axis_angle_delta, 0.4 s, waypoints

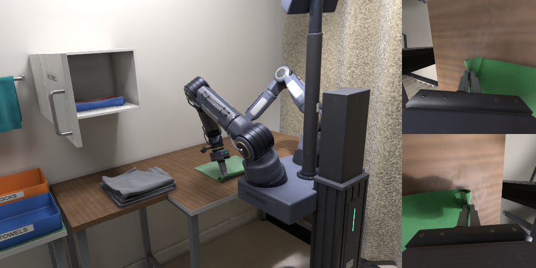R 390 -125 33, -37 1 -93, -93 4 37, 5. L 396 85 33, -37 1 -93, 93 -3 -37, 5. Base. Camera -718 958 665, 80 -53 -28, -57 -82 -6

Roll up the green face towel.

right position: 1.0 -0.1 0.5; rotation: 0.04 1.00 0.00 15.6; gripper: 0.6
left position: 1.0 -0.1 0.6; rotation: 0.03 1.00 0.00 15.5; gripper: 0.6
base: 0.0 0.0 0.0
